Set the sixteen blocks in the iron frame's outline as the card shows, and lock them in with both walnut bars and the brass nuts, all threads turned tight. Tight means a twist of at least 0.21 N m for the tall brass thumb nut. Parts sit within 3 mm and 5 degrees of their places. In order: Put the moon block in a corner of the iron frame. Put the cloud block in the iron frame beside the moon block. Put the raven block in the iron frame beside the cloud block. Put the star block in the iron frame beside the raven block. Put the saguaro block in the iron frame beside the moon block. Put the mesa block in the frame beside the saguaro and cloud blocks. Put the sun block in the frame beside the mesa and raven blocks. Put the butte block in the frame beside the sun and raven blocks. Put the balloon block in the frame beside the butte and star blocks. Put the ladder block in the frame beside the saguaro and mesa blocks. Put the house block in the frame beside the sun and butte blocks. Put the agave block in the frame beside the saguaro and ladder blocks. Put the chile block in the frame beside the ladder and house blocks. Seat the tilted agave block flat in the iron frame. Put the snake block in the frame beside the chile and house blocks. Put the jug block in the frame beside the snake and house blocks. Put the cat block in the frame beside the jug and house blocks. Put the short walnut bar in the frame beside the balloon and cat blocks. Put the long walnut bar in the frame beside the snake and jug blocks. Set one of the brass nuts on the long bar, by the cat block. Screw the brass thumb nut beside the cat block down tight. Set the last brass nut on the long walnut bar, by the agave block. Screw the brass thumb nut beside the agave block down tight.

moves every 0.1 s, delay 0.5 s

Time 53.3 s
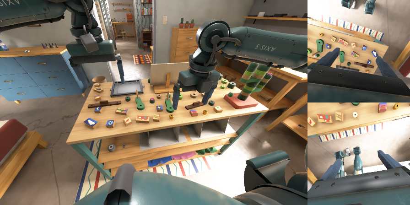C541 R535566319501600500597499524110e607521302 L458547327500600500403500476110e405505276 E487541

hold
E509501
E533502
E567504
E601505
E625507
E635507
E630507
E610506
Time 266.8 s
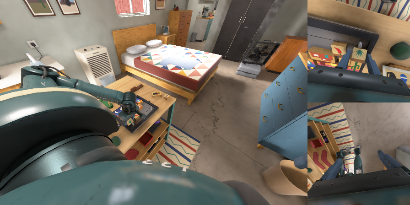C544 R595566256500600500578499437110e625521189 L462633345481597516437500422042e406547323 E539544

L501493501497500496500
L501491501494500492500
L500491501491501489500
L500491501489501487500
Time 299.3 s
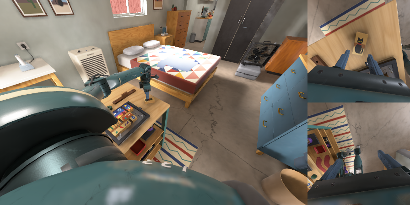C544 R595566256500600500578499437110e625521189 L487628399500600500524500403053e442565339 E539544

L500506500
hold
hold
hold
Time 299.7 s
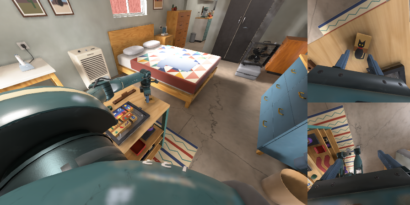C544 R595566256500600500578499437110e625521189 L487637399500600500524500403053e444569338 E539544

L500500500500500501476
hold
hold
hold
hold
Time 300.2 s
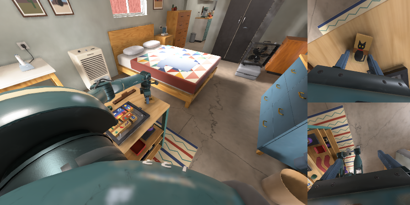C544 R595566256500600500578499437110e625521189 L487639399500600500524500403053e445570338 E539544

hold
L500497500
L500493499
L500486499
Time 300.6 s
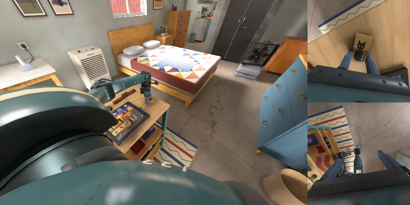C544 R595566256500600500578499437110e625521189 L487639399499600500524501403039e446570338 E539544

L500479500
L499473500
L500472499500499499500
L499474497500494499500
L498479492499487500500
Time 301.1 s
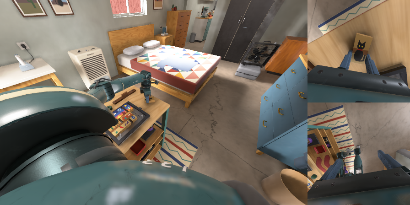C544 R595566256500600500578499437110e625521189 L487638399499600501524501403039e445569338 E539544

L495484487499477500500
L493488481499467500500
L491490476499460500500
L491491474499455500500
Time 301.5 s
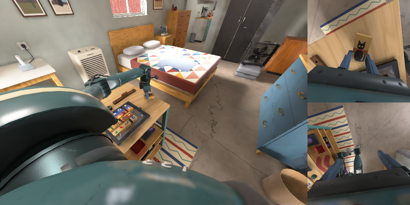C544 R595566256500600500578499437110e625521189 L487627398500600501525501403039e442565338 E539544

L490493473499454500500
L490495473499453500500
L490499473499453500500
L490503473499453500500
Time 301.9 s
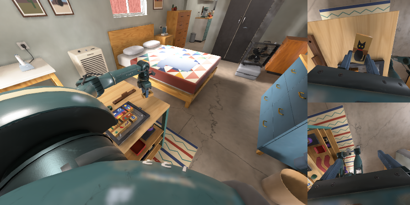C544 R595566256500600500578499437110e625521189 L485621393500600500553500416039e435563337 E539544

L491506473499453500500
L490508473499453501500
L491510474499455501500
L492510476500458500500
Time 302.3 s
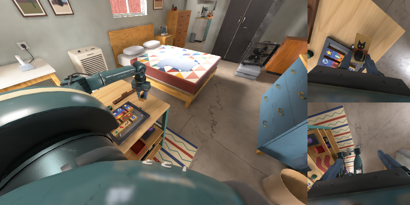C544 R595566256500600500578499437110e625521189 L480617381500600500597500475039e424561333 E539544

L493510481500466500500
L495510487499476500500
L497509492499486500500
L498506497500494500500
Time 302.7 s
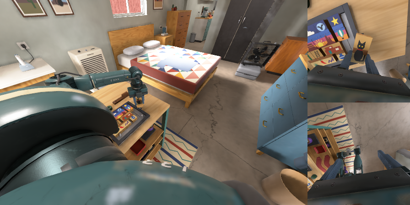C544 R595566256500600500578499437110e625521189 L477620371500600500594500534039e415557328 E539544

L499503500
L500501500
hold
hold
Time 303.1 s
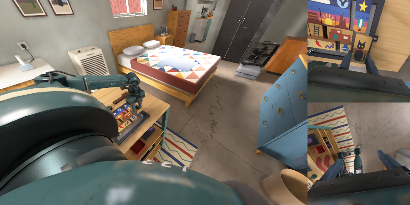C544 R595566256500600500578499437110e625521189 L474625362500600499565500576039e410554325 E539544

hold
hold
L504506503500499500500
L508513505
L506519503
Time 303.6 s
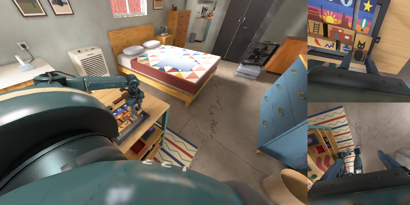C544 R595566256500600500578499437110e625521189 L473626361500600500563500578039e410554325 E539544

L501519501
L499516500
L499512500
L497508496
L493503493
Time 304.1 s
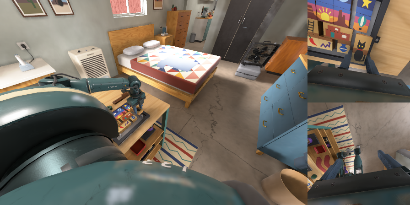C544 R595566256500600500578499437110e625521189 L475628362500600499562500579039e412557326 E539544

L492501496
L493502499
L496502501
hold
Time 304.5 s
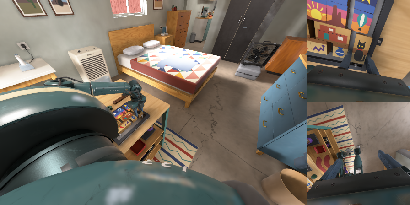C544 R595566256500600500578499437110e625521189 L475636362500600500562500579039e413560326 E539544

hold
L499501500500500500510
L500500500500500500505
L501496500
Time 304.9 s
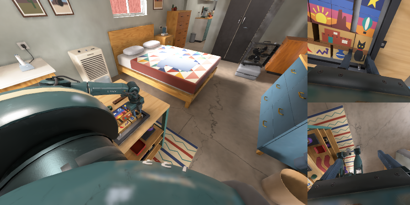C544 R595566256500600500578500437110e625521189 L472637361500600500562500578039e411558325 E539544

L501490500
L501484500
L500480501
L497479503500501500500
L493482505500504500482
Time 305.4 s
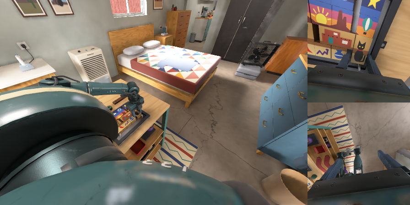C544 R595566256500600500578499437110e625521189 L472637361500600500562500578049e411558325 E539544

L483487511500511500500
L472492518500518500500
L458497525500525500500
L448500528500530500500
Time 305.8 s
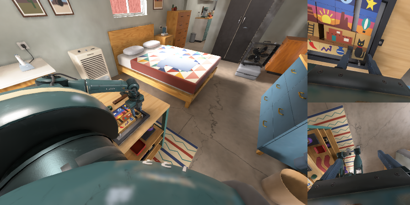C544 R595566256500600500578499437110e625521189 L472631361500600500562500579044e410555325 E539544

L442501527500532500500
L440501524500532500500
L438501520501532500500
L436501516501531500500
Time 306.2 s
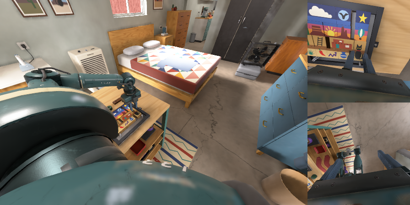C544 R595566256500600500578499437110e625521189 L466625366500600500573500568026e407549323 E539544

L436501512501530500500
L435501508500530500500
L435501503500530501500
L434501500501529501500
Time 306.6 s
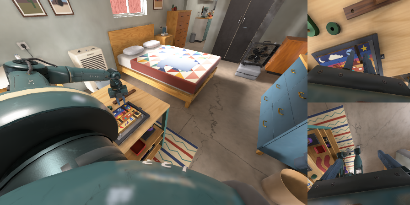C544 R595566256500600500578499437110e625521189 L442625377500600499595500530026e403540320 E539544

L435501496501528500500
L436501493500528500500
L442501491500525500500
L452501490500521501500
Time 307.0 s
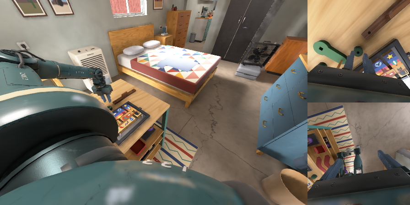C544 R595566256500600500578500437110e625521189 L415625382500600500599500487026e401533318 E539544

L466501492500515501500
L479500495500510500500
L490500497500505500500
hold
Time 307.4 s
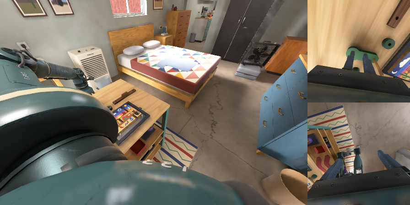C544 R595566256500600500578500437110e625521189 L390626380500600500588500453026e401532317 E539544

hold
hold
B499500501
B491501509
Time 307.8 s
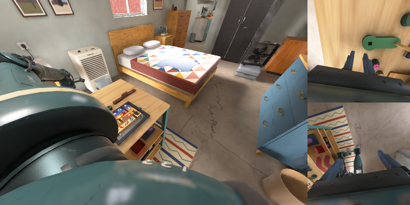C544 R595566256500600500578500437110e625521189 L371626377500600500571500430026e401535317 E539544

B477503523
B462504539
B450505552
B444505558
B445505557
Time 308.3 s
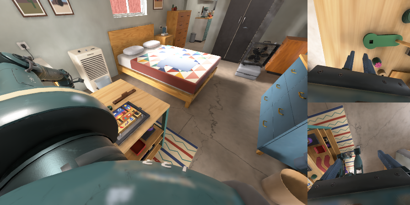C544 R595566256500600500578499437110e625521189 L370626376500600500571500429026e401535317 E539544

B451504551
B462503540
B478502524
hold
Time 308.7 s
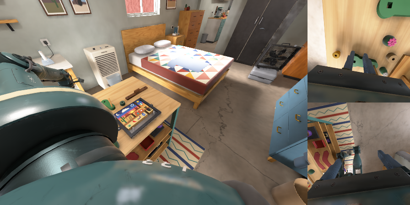C544 R595566256500600499578499437110e625521189 L370626376500600500571500429026e401535317 E539544

hold
hold
hold
hold
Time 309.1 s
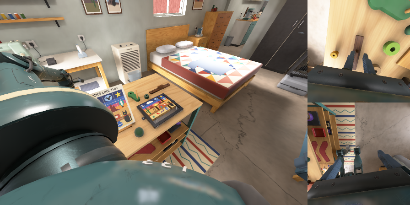C543 R595566256501600500578499437110e625521189 L371626376500600500571500429026e402535318 E540544

hold
hold
L498505501
L497511501
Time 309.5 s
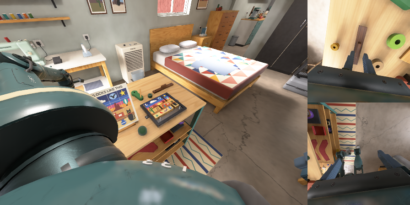C544 R595567256500600499578499437110e624521189 L370626376500600500571500429026e400535317 E539544

L498516501500499500500
L499517500
L500516500
L500513500
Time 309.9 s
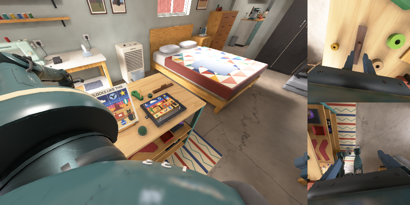C544 R595566256500600500578499437110e625521189 L370626376500600500571500429026e401535317 E539544

L500508500
L500504500
hold
hold
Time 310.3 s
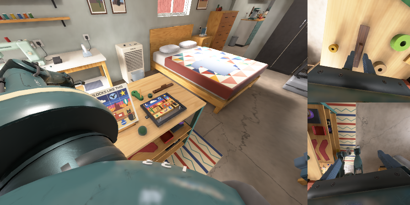C544 R595566256500600500578499437110e625521189 L370632377500600500571500430026e402541319 E539544

hold
hold
hold
L500500501
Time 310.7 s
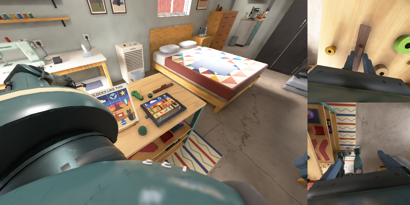C544 R595566256500600500578499437110e625521189 L370636377500600500571500430026e403545319 E539544

hold
hold
hold
L501500500500500500474
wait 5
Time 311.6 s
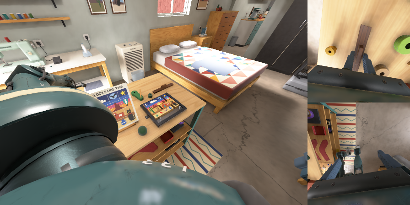C544 R595566256500600500578499437110e625521189 L370636377500600500571500430026e403545320 E539544

L499497500
L499491500
L499483500
L500476500
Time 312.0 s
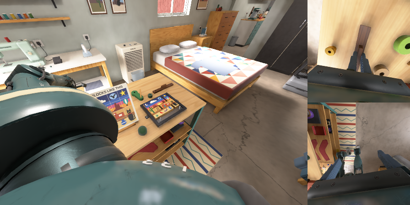C544 R595566256500600500578499437110e625521189 L370636377500600500571500430011e403545319 E539544

L502471500500501500500
L506471501500503500500
L512475503500505500500
L519483505500508499500
L521490505500509499500
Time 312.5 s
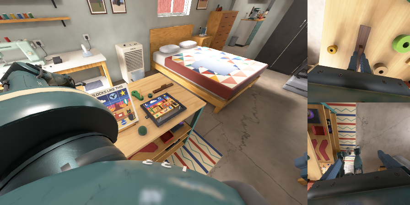C544 R595566256500600500578499437110e625521189 L370632377500600500571500430011e402542319 E539544

L519496505500508500500
L513498504500506500500
hold
hold
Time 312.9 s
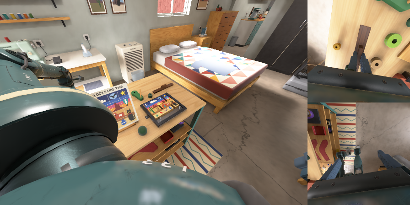C544 R595566256500600500578499437110e625521189 L372621377499600500568501427011e400532316 E539544

hold
B505499496
B517496484
B531492470
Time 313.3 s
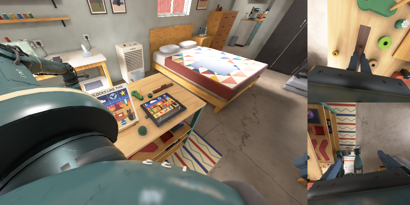C544 R595566256500600500578499437110e625521189 L380618379500600500559500420011e400529316 E539544

B540490461
B539491463
L500500499 B527494474
B511497490
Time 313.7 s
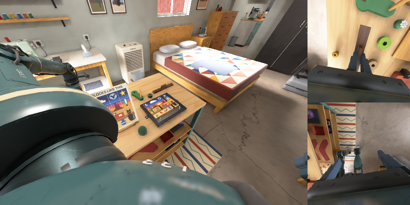C544 R595566256501600500578499437110e625521189 L380618380500600500559500419011e401529316 E539544

hold
hold
hold
hold
